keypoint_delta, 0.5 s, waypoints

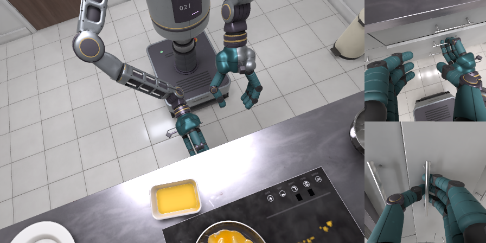R 9 1020 200, 39 21 -90, -9 98 19, 0, tips 0 -5 228, 37 3 231, 0 15 236, -37 6 232. L 149 827 409, 5 81 -59, -100 0 -8, 73, tips 0 52 232, 37 -49 234, 0 -49 235, -37 -49 234. Camera 1223, -9 93 36, 100 9 0

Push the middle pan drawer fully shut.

R504499482501500501501500501t500517491i500495498m500481492r500490495 L500500500496500499505500500t500501500i500500500m500500500r500500500
